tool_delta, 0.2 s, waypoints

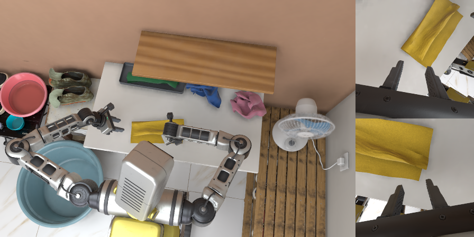R -29 1465 414, 12 99 11, 90 -15 40, 45. L -308 1435 473, 50 86 10, 39 -13 -91, 45. Base. Camera 2320, -2 94 33, 100 2 0

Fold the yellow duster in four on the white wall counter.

R501500505502499506500 L500507509502493484500 B500500500
